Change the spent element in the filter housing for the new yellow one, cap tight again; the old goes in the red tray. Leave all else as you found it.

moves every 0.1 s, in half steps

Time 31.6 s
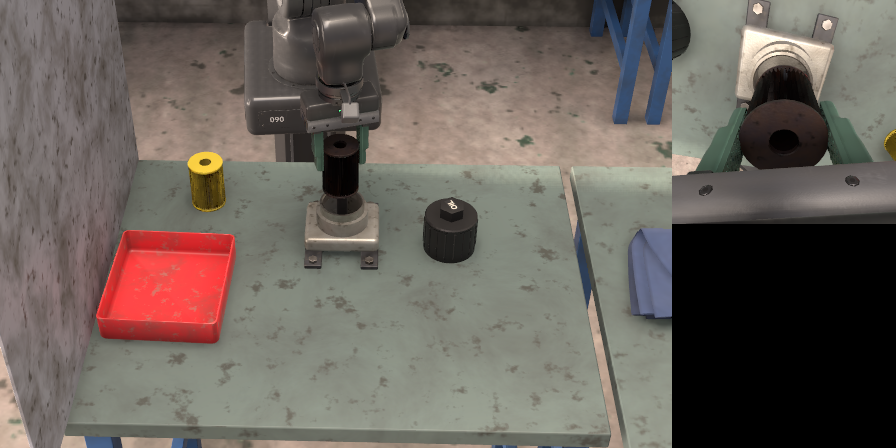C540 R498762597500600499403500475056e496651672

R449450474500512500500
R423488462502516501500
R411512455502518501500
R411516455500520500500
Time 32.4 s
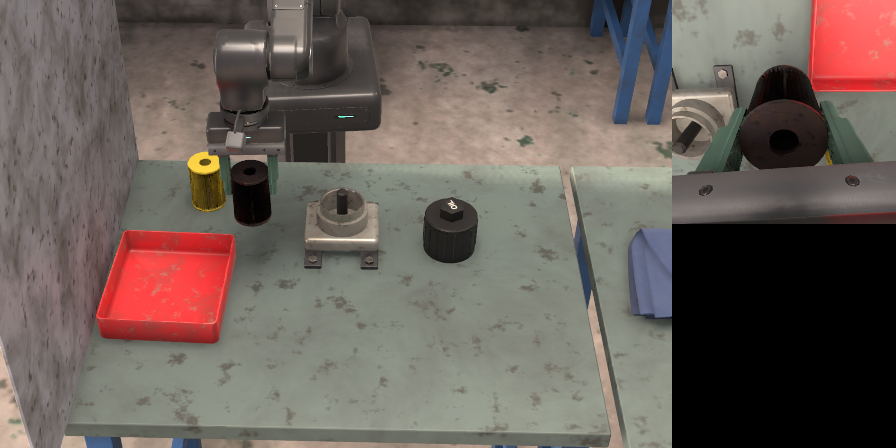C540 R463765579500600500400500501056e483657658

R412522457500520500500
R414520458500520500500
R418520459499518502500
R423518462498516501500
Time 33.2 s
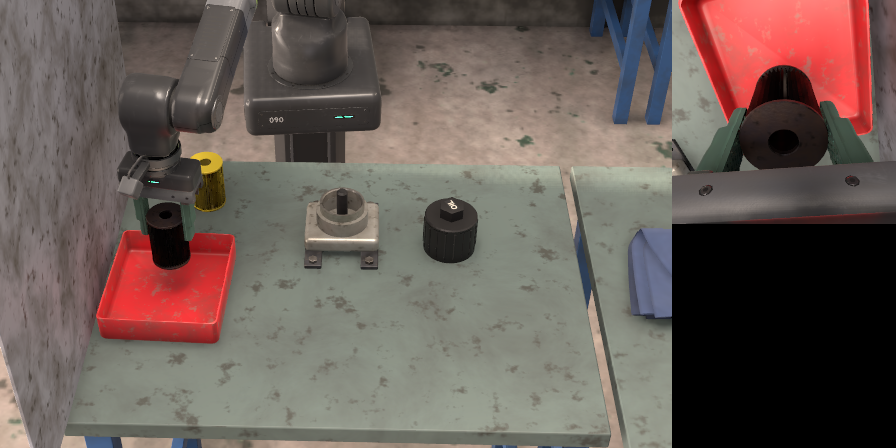C540 R434772565500600500402500522056e468672641

R493500496
hold
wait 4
R503496503
hold
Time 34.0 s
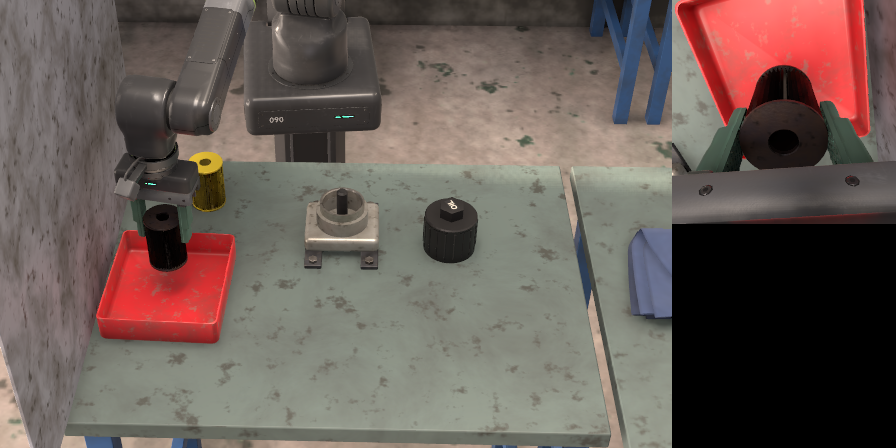C540 R434772565500600500402500522056e468672641

hold
hold
R501512502
R501530502
R501550502500502500500
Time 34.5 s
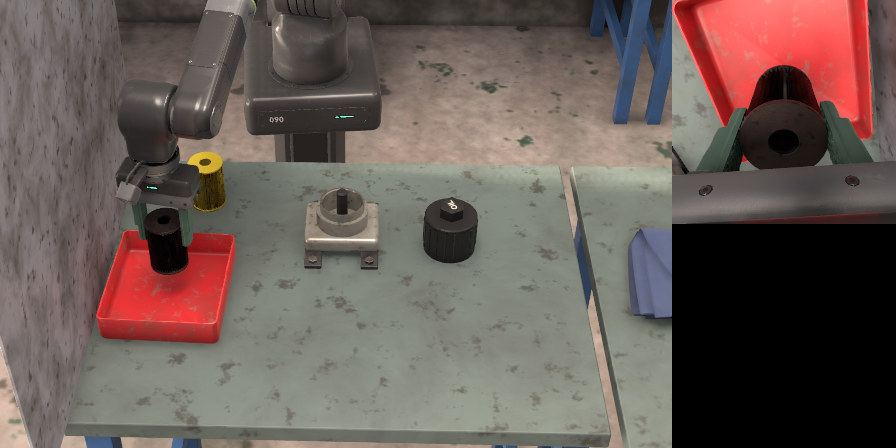C540 R434775565500600500402500522056e468673640

R501560502
R501556502498500499500
R501544502
R501528502
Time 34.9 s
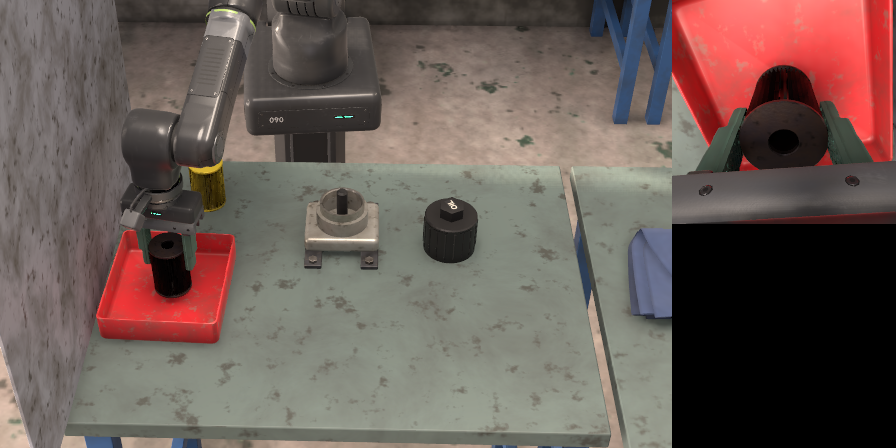C540 R434787565500600500403500523056e467678636

R502516501500500500520
R502506501
hold
hold
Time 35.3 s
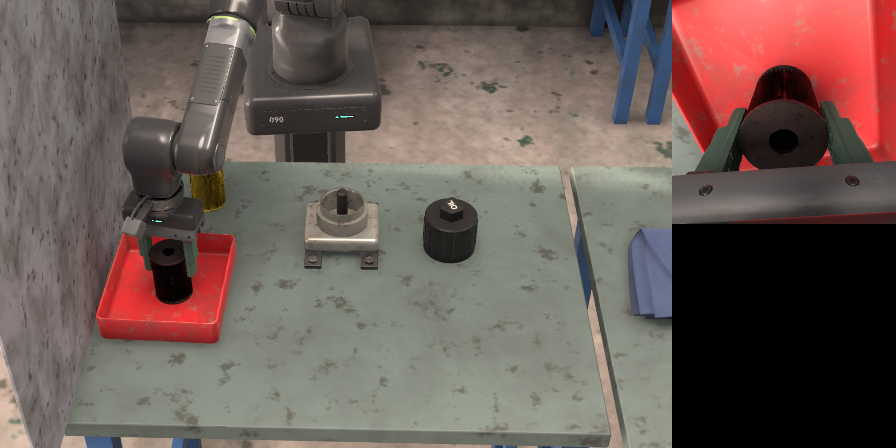C540 R434790565500600500403500523067e467679635

hold
hold
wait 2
R499482502
R501462502
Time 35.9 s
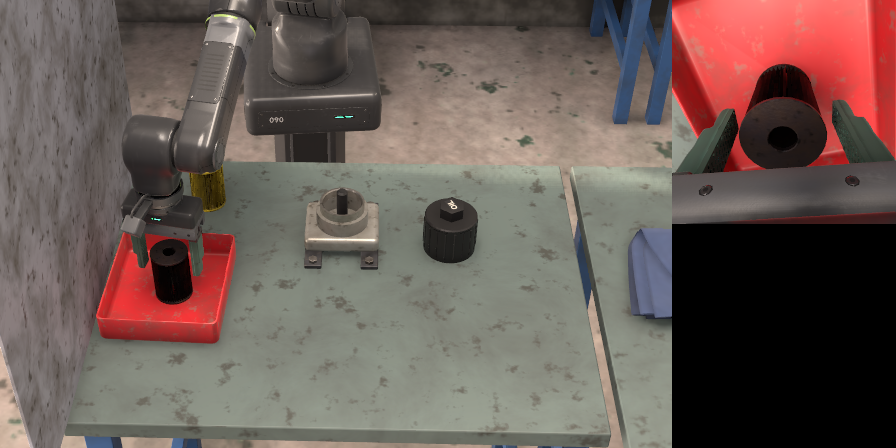C540 R434788565500600500403500523076e467679635

R502432507
R505416520500500500514
R510436555
R516470587
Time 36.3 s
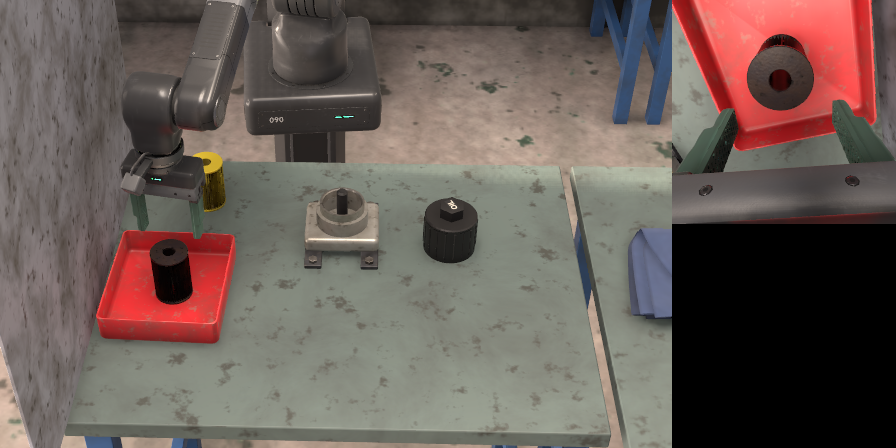C540 R435774573500600500403501523077e468670644

R519492605500502500500
R518498607
R518500609
R520502609502502501500
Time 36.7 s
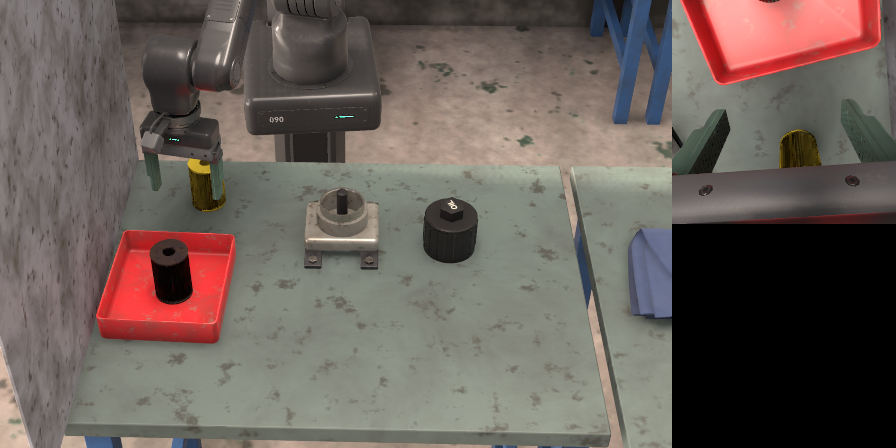C540 R439774596500600499403501523090e471658658

R520502607
R520502603
R514508591
R513514574
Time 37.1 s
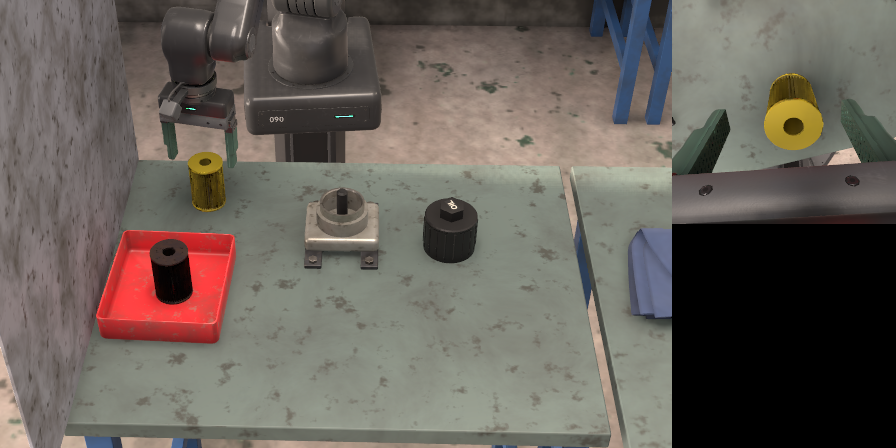C540 R443776616500600500403500524090e474651672

R510516548
R507512529500502500500
R503506513
hold
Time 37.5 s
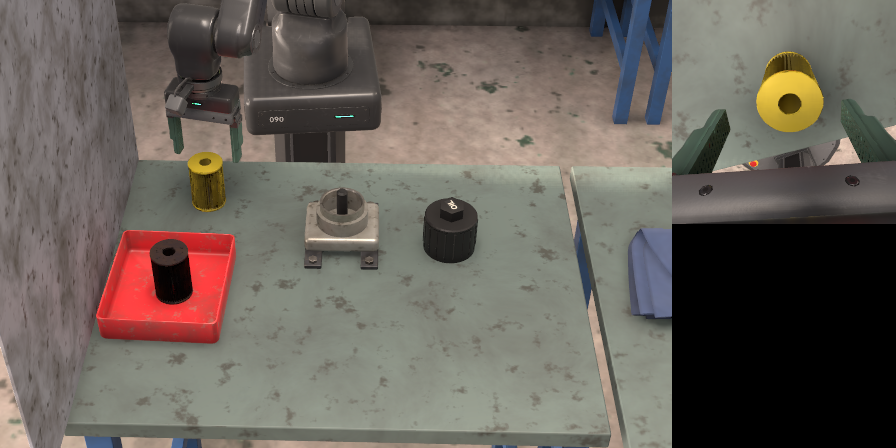C540 R444778621500600500403500525090e475649674

hold
hold
hold
R500500500
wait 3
R496514501
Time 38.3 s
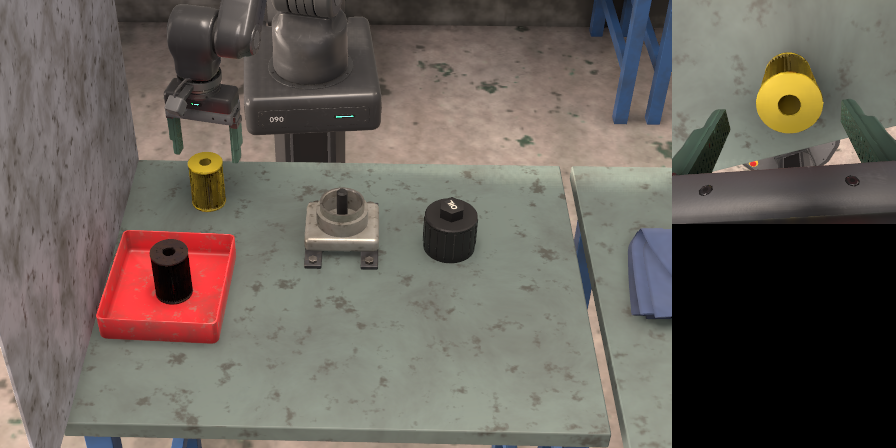C540 R444778621500600500403500525090e475650674

R492530500
R494546500
R498550501
R501540502
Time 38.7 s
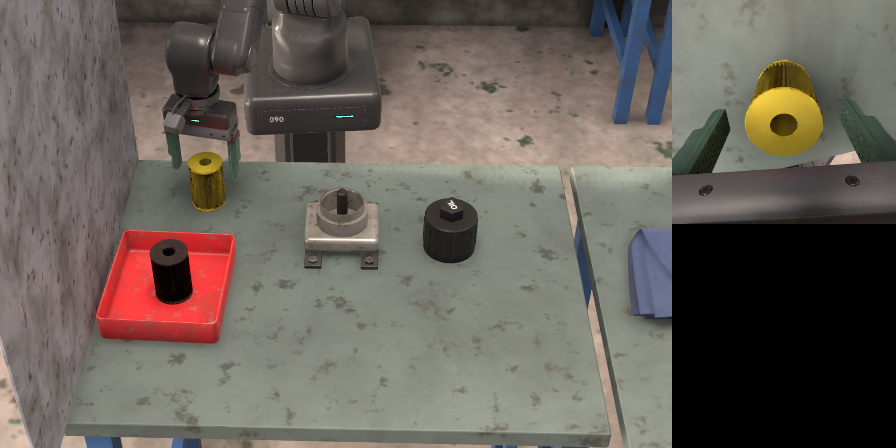C540 R443787621500600500403500525090e472653667

R502522501500500500461
R502510501
R499506502
hold
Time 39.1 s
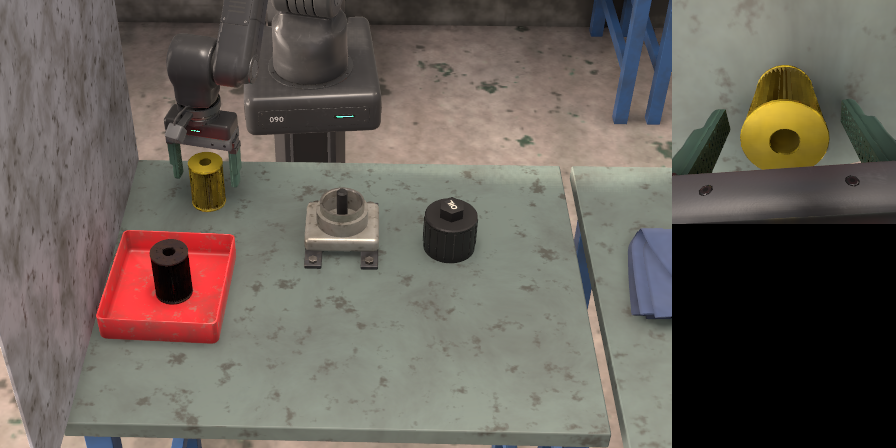C540 R443791621500600500403500525090e471655664

hold
R502498501
hold
hold
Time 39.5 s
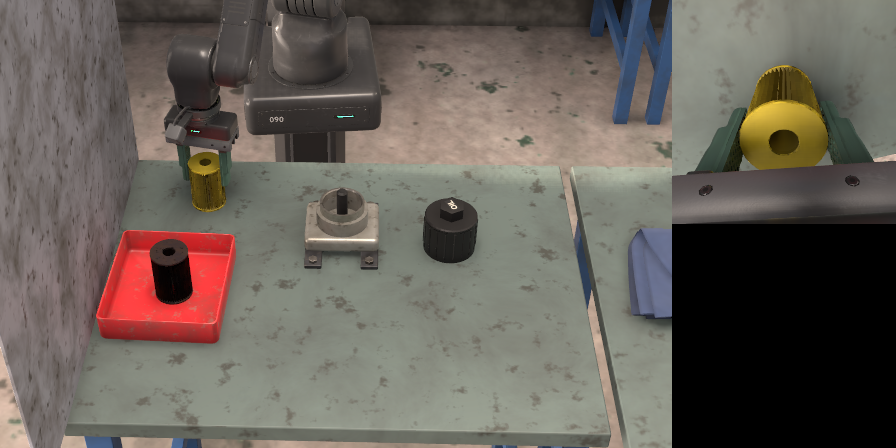C540 R443791621500600500403500525057e471655664

R501498502500500500493
R501498502500500500504
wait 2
R500484500
R500466500
R506440502
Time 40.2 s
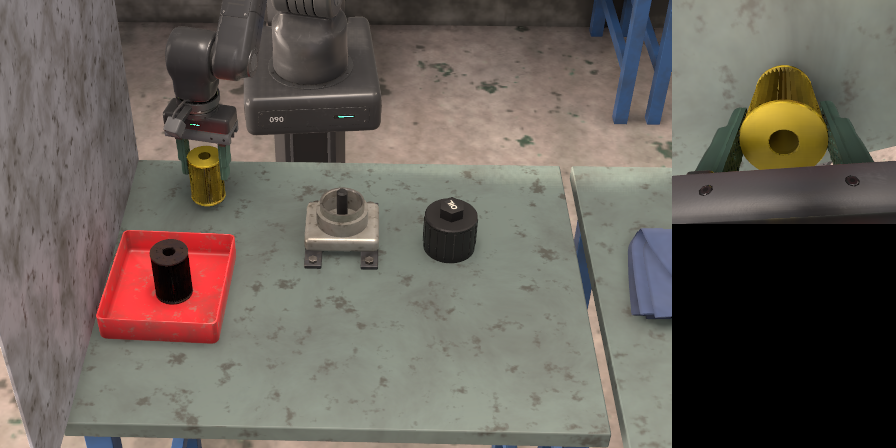C540 R443786621500600500403500525057e472653666

R515420498
R541424486
R567442475
R584454467
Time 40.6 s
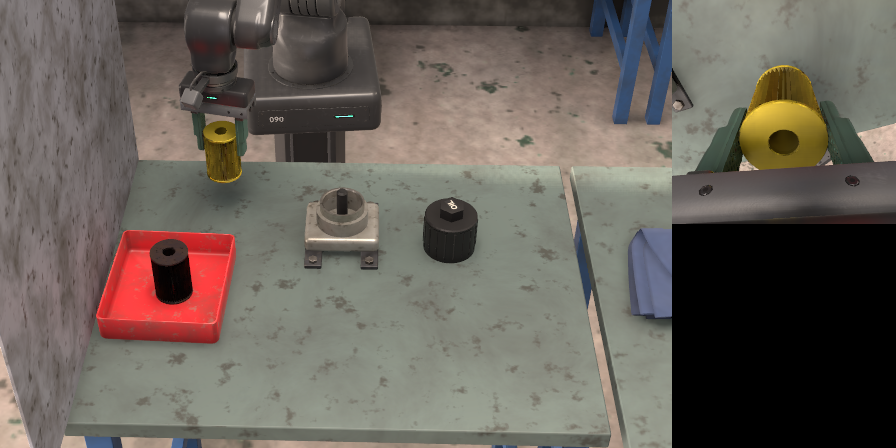C540 R453771617500600500403500525057e478648677

R588460466
R588462466
R590464467
R591468465
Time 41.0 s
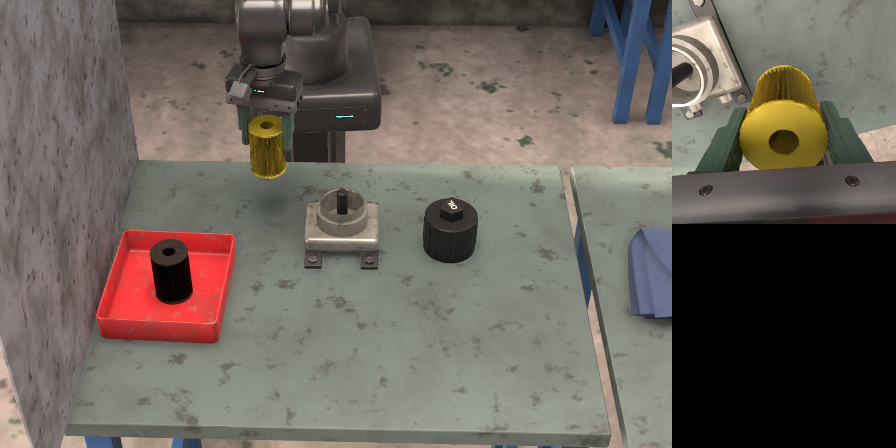C540 R472763609500600500403500525057e485647680

R591476465
R591488465
R588496466
R576502471
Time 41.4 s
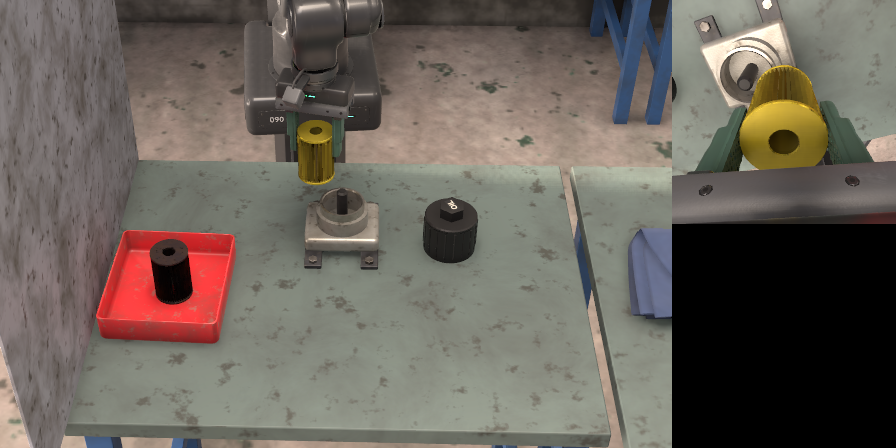C540 R492761601500600500403500525057e492648677

R562506478
R541508486
R523506492
R509504498
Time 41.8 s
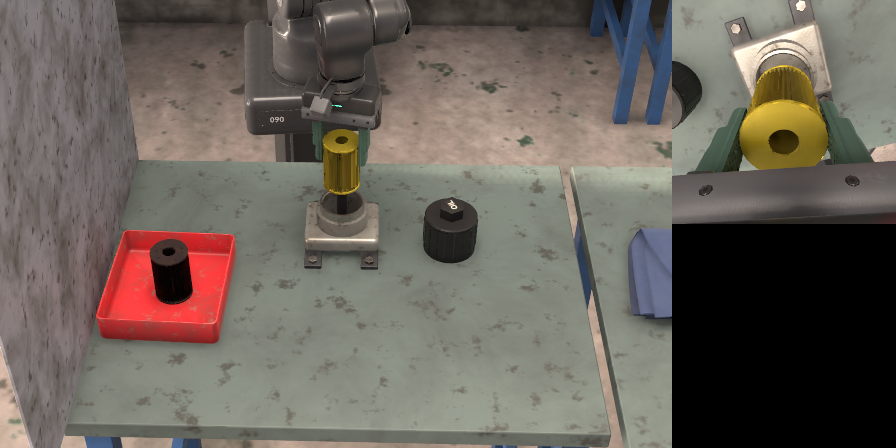C540 R500763598500600500403500525057e496650673

R502500501
R499498502500502500500
hold
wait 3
R498498501
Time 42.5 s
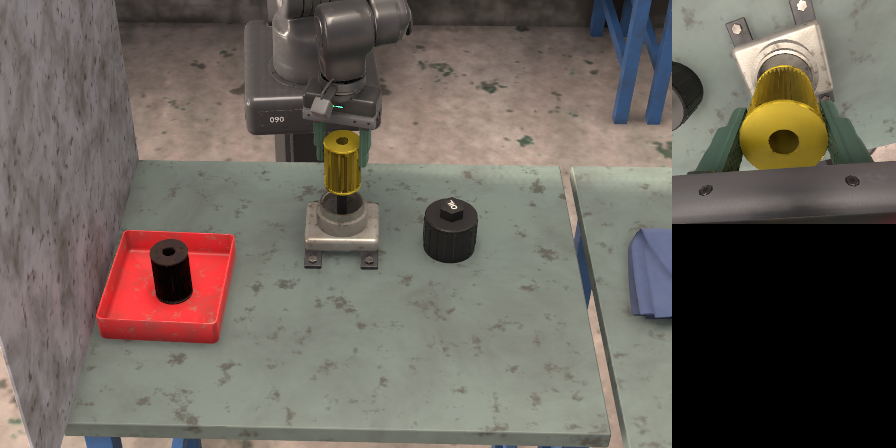C540 R500763598500600500403500526057e496650673

R497498503
hold
hold
hold
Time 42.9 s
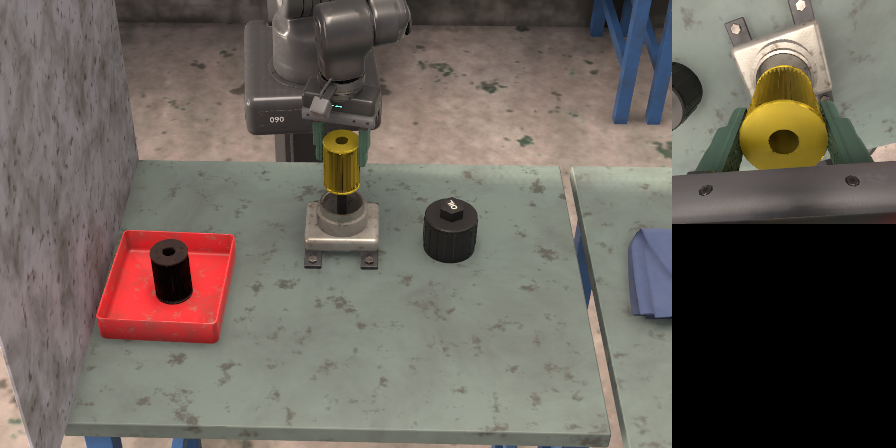C540 R499763598500600500403500526057e496650673

R499508502
R499520502
R499528502
R499530502
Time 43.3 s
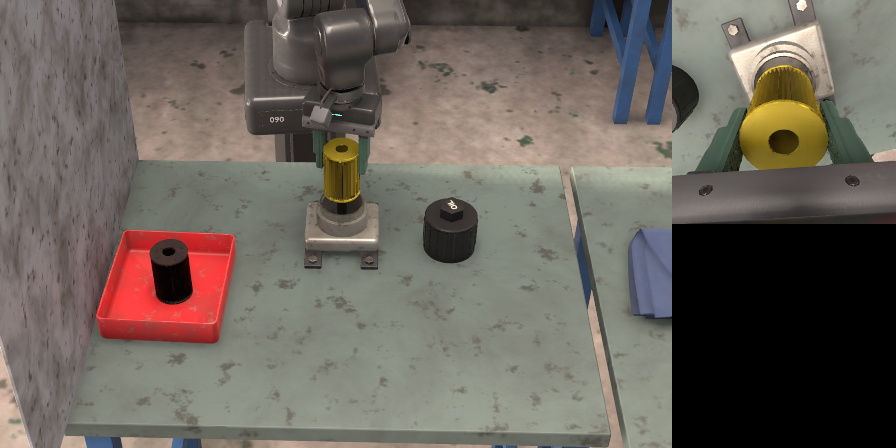C540 R499768598500600500403500526057e497651671

R499540502
R499550502
R499552502
R499546502
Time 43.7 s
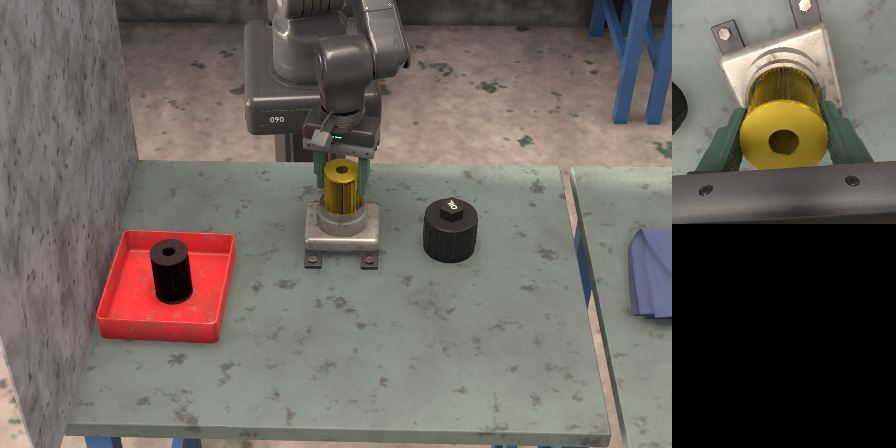C540 R499778598500600501403500526057e498654665

R499532502
R499520502
R499510502
R499502502
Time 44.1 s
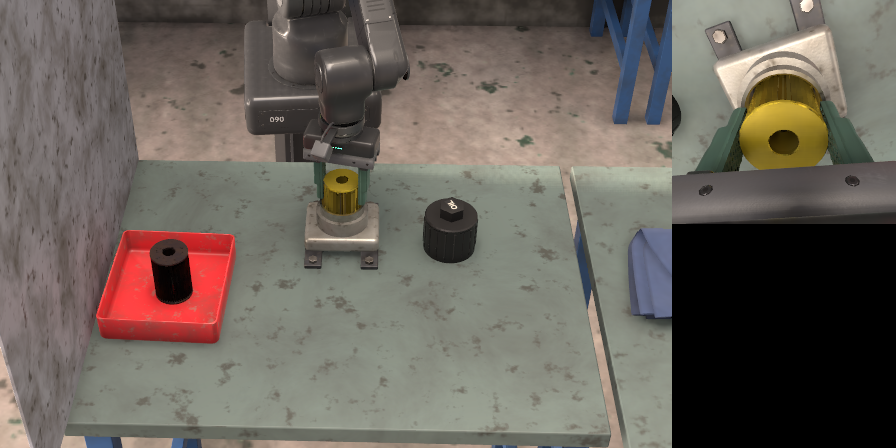C540 R499782598500600500403500526057e499656661

hold
hold
R499502502500500500520
hold
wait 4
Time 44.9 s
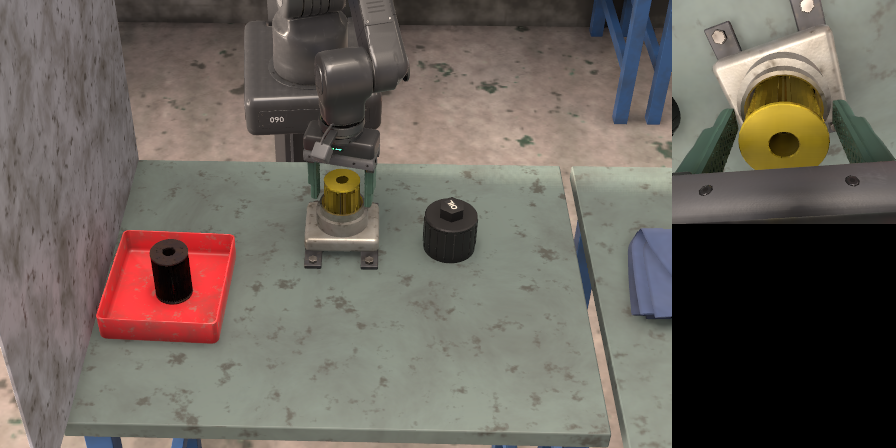C540 R499783598500600500403500526077e499656661

R499490502498496499534
R499476502500490500500
R499452502500480500500
R502426501500468500500
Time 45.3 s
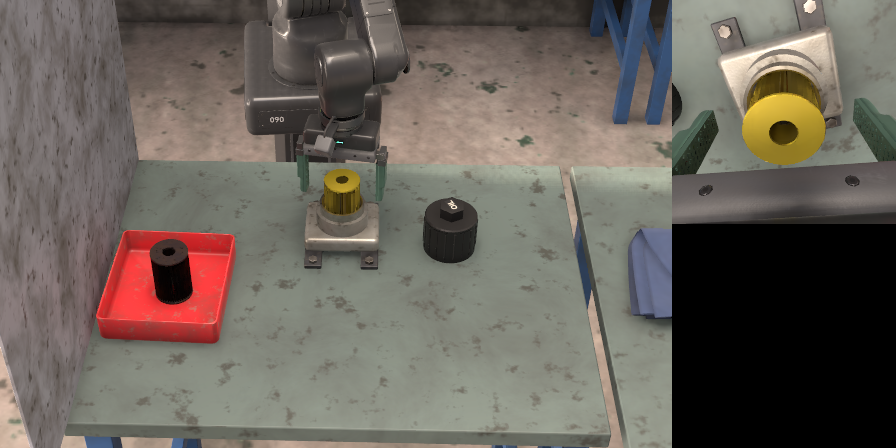C540 R499777598500600500402500518110e498655664

R516424500500450500500
R536448497500430500500
R552474493500418500500
R560490494500416500500
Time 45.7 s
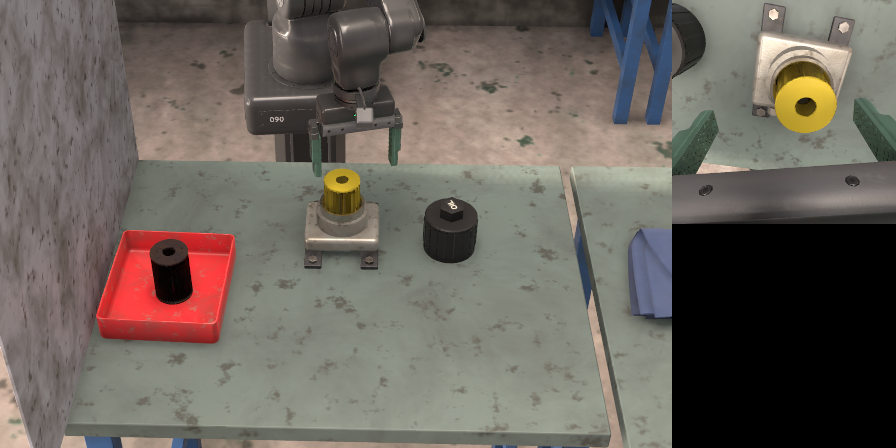C540 R506766597500600500404500470110e499652671

R562498494500416500500
R560500494500414500500
R560500492498414499500
R562500494498416499500
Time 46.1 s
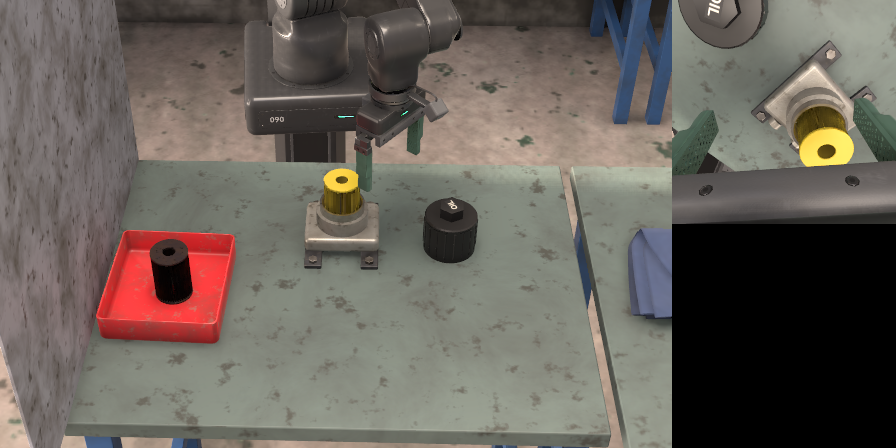C540 R520766595500600500441500419110e505653669

R562504494500416500500
R560512494500416500500
R558526493501418498500
R554536494501422498500
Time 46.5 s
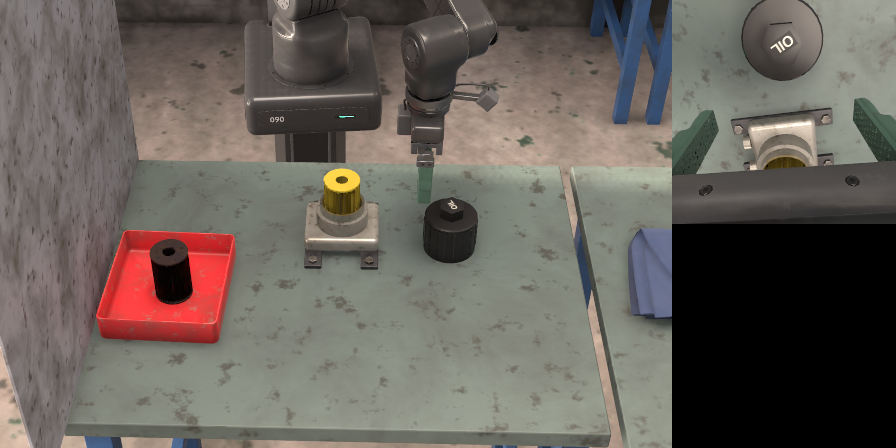C540 R533769593500600500500500400110e512657666

R547540494500434500500
R538536498500448500500
R527526499498462499500
R515516500499474498500
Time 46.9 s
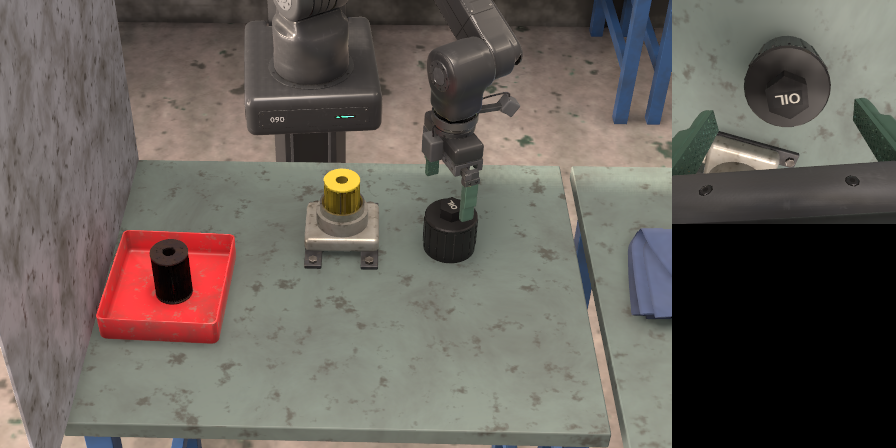C540 R542777592500600500540500408110e518661661

R506508502501486498500
R502502501
hold
hold
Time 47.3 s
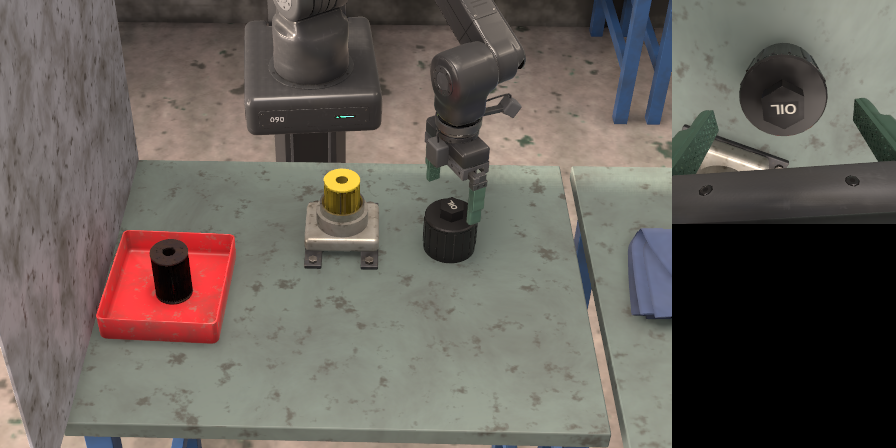C540 R543778591500600500546500411110e519662660

hold
R498510501
R499524502
R499544502
R499558504
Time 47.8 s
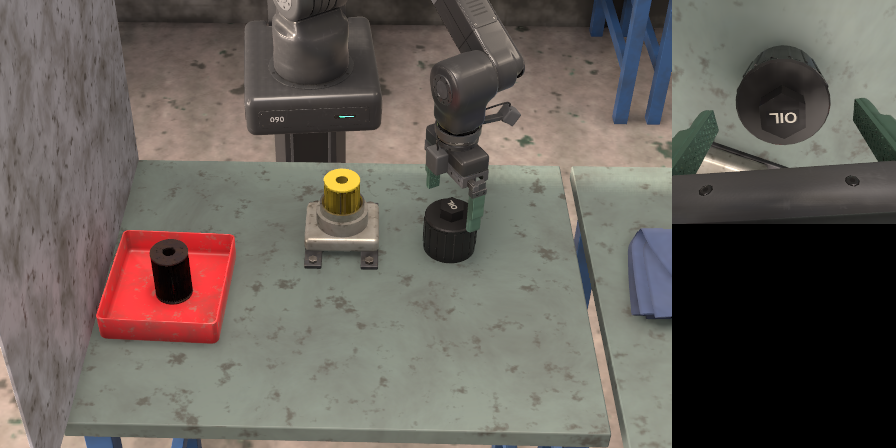C540 R543783591500600500545500411110e520664658

R497560503
R499550502
R499532502
R498516501498500499463
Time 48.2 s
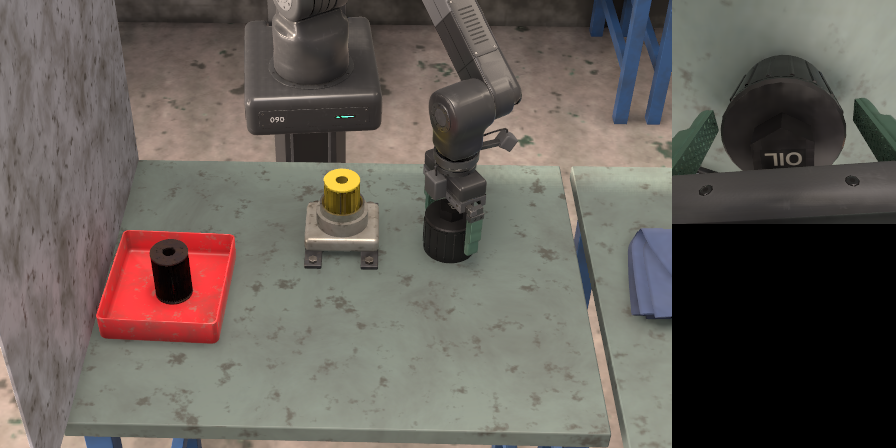C540 R543794592500600501545500411110e523669653

R498506501
R498504501
R499502502
hold
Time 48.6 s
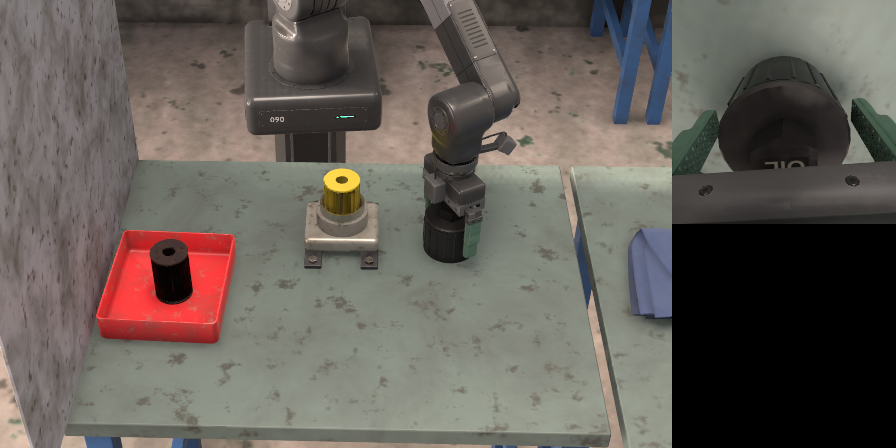C540 R543796592500600500545500411096e524670653

hold
hold
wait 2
R498482501500498500500
R498460501500494500500
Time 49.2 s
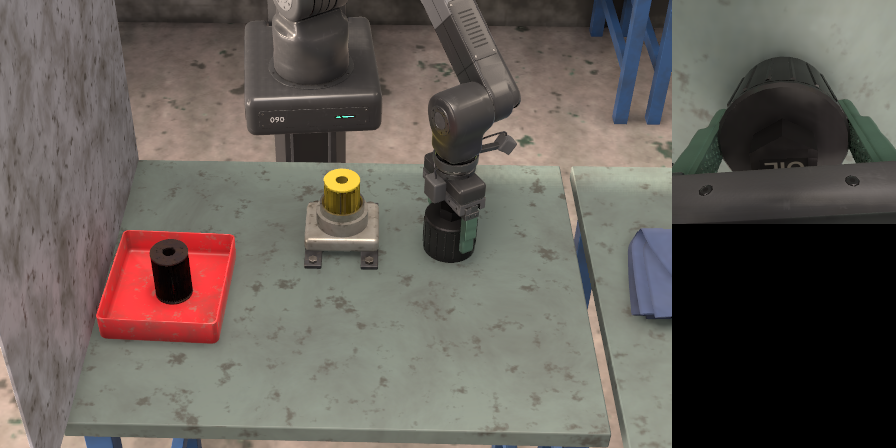C540 R543795592500600500546500411084e523669653

R498428501500482500500
R498406501500468500500
R491394504500458500500
R478396504500452500500
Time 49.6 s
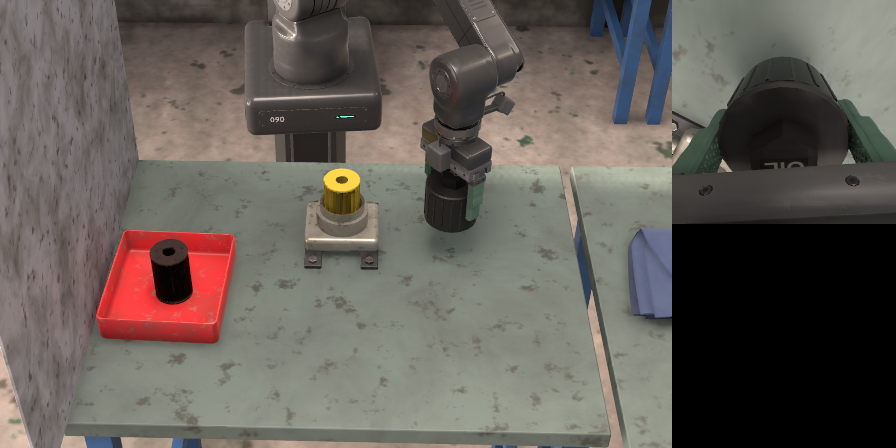C540 R542777592500600500564500423084e518661661

R448412507500448500500
R418434511500446500500
R401458514500444500500
R394472517500442500500
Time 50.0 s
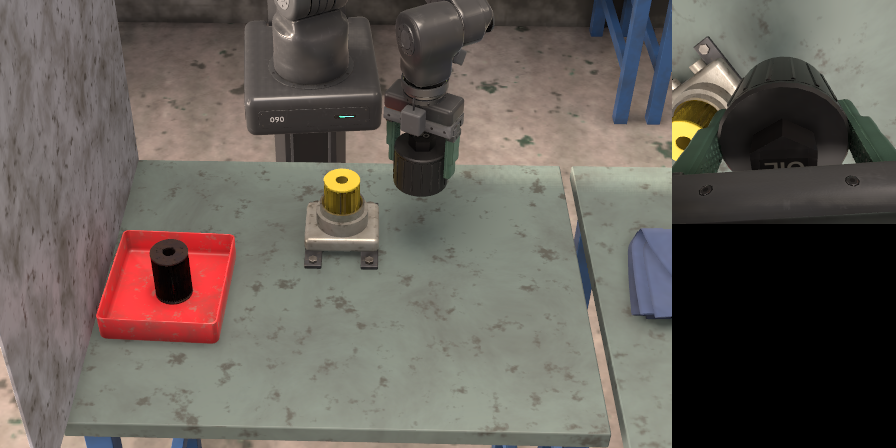C540 R527762594501600500589499454084e507654670

R394486517499444502500
R398494516499448502500
R416502512499456502500
R433504511500464500500
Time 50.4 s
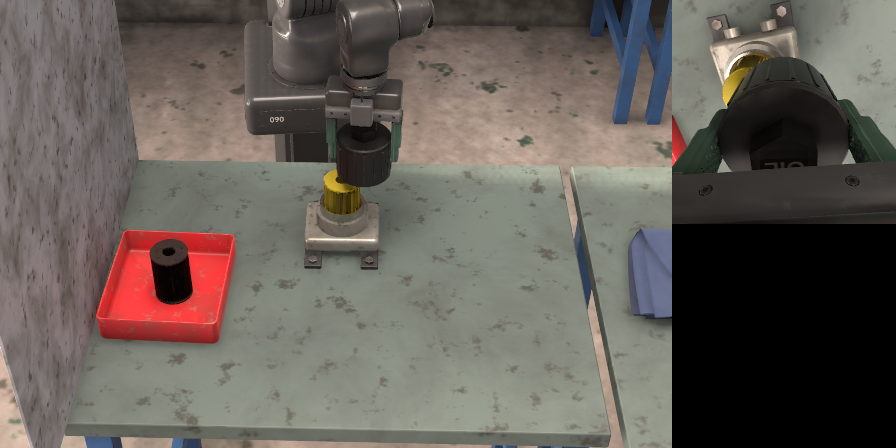C540 R506761597500600500600500491084e498650674

R455504506500476500500
R474506505499486502500
R489504503
hold
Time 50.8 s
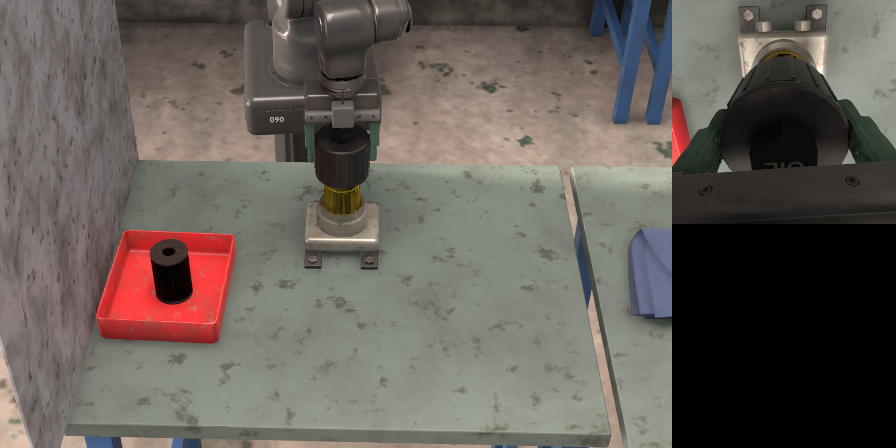C540 R499762598500600500600500503084e496650674

hold
hold
R499510502
R499526504
R499538504
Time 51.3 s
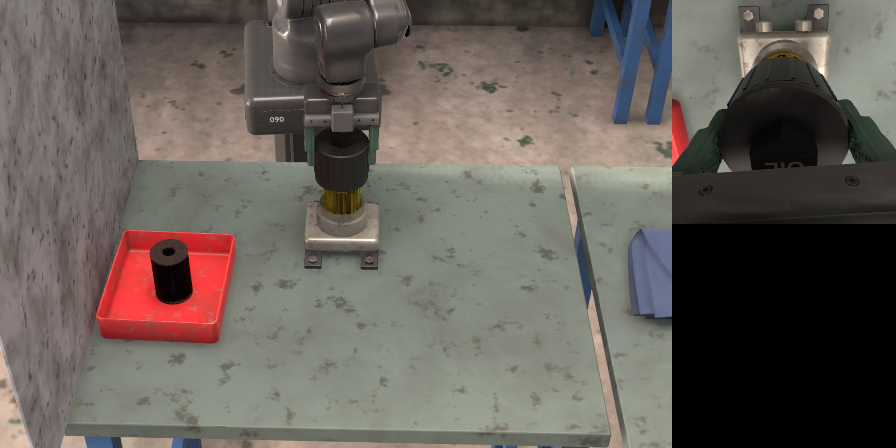C540 R499765598500600500600500503084e496651672

R499542502
R499544502
R499542502
R499532502
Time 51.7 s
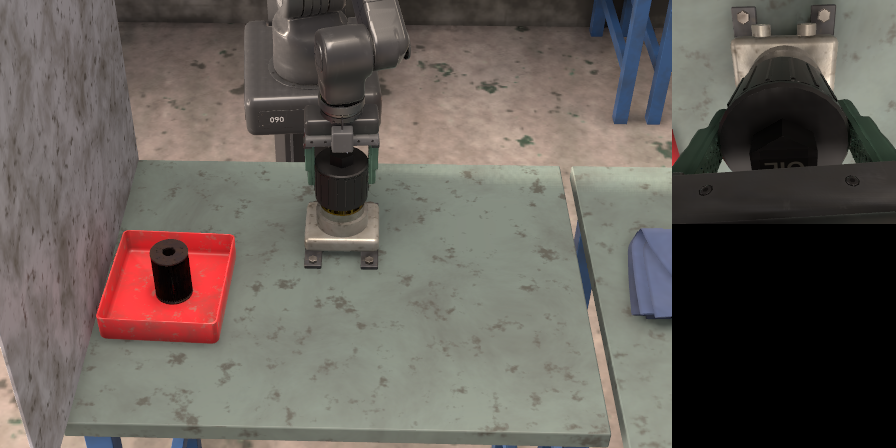C540 R499774598500600500600500503084e498653667

R499520502
R499514502
R499512502
hold
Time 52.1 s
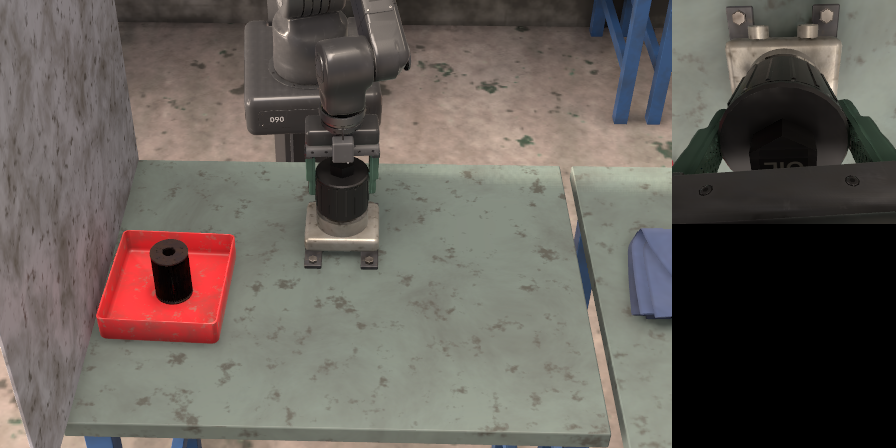C540 R499778598500600500600500503084e499655664

R499504502
hold
hold
R499504502501548498500
R499504502501598498500
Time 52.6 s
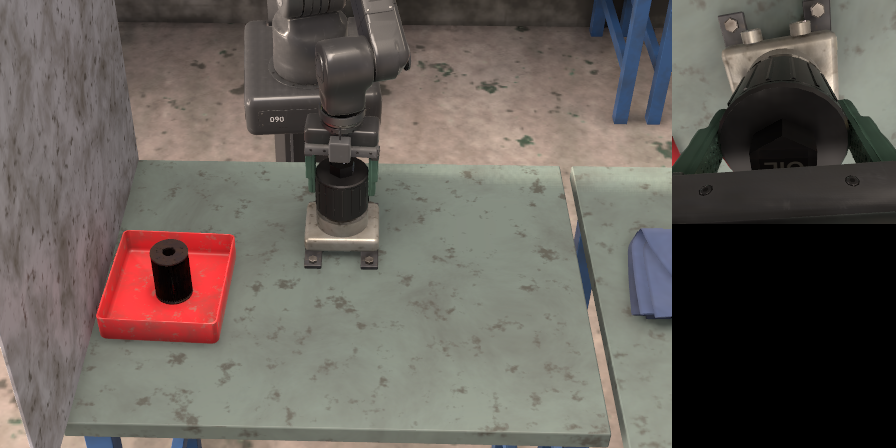C540 R499778598500600500598500479084e499655664

R499504502501620498500
R498504501501622498500
R498504501501622498500
R498504501501622498500
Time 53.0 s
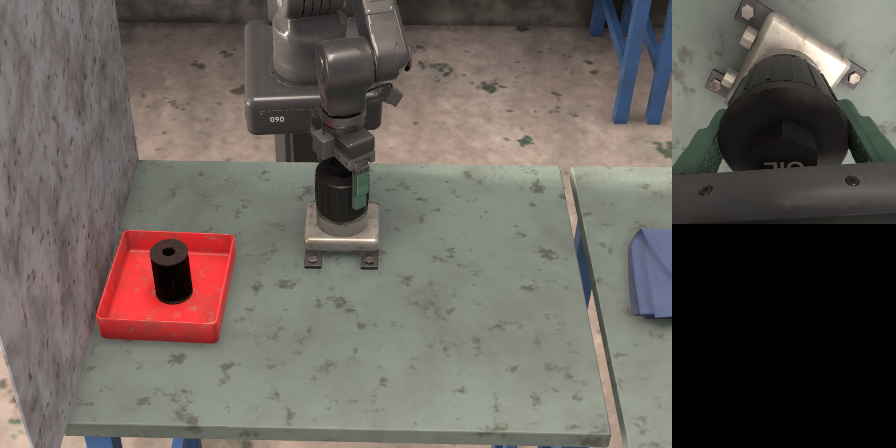C540 R500778598500600500545500411084e499655664

R498504501499622498500
R498504501499620498500
R498504501498620499500
R498504501498622499500
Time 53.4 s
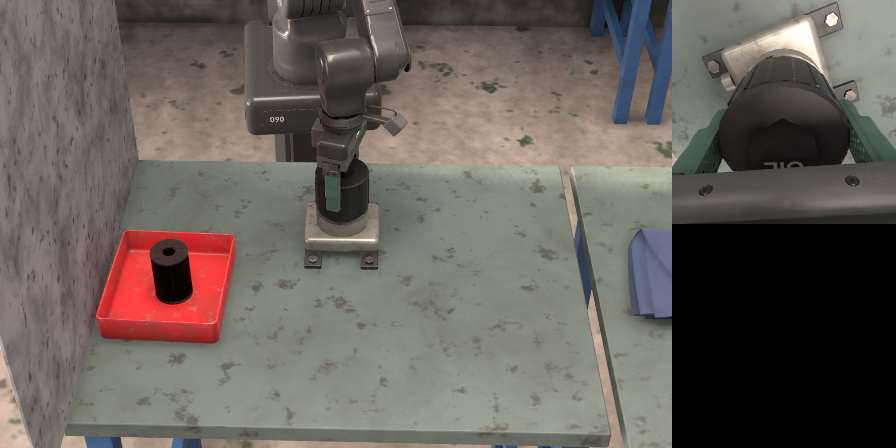C540 R500778598500600501459500409084e499655664

R497504503498622499500
R497504503498622499500
R497504503498622499500
R497504503498622499500
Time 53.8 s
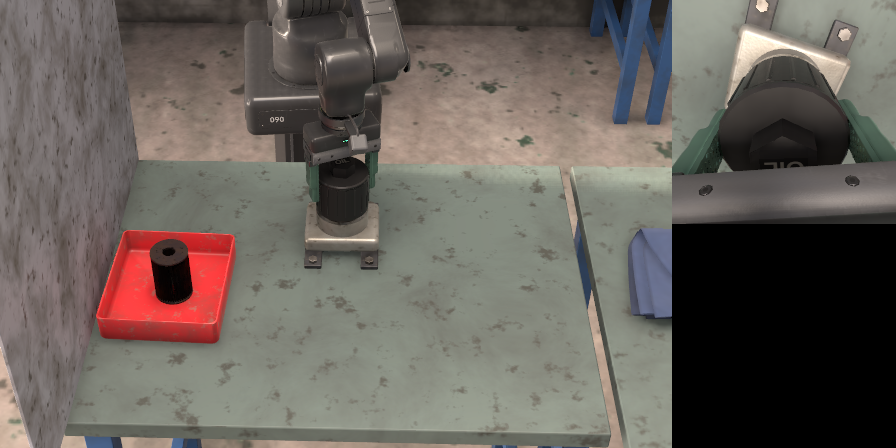C540 R500779598500600500403500475084e499655664

R497504503498622499500
R499504504500622500500
R499504504500622500500
R499504504500622500500
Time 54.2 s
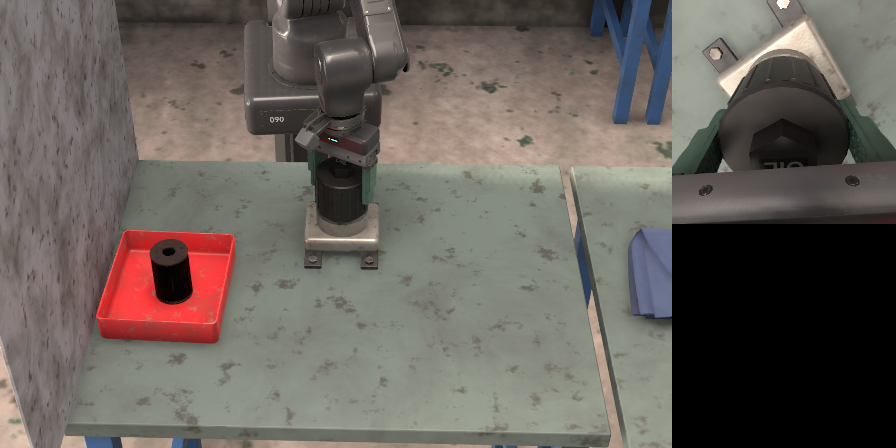C540 R499779598500600500420500561084e499655664

R499504504500622500500
R499504504500620500500
R499504504500620500500
R499504504500622500500
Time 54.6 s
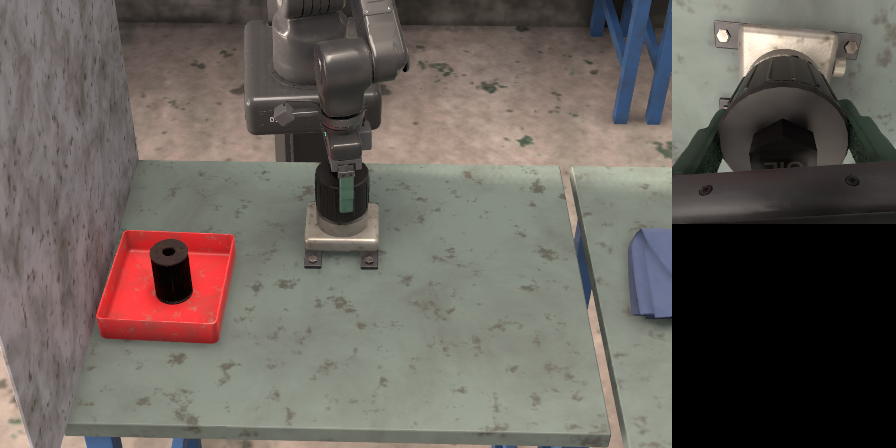C540 R499779598500600500497500600084e498655664

R499504504500622500500
R499504502500622500500
R499504502500622500500
R499504502500614500500
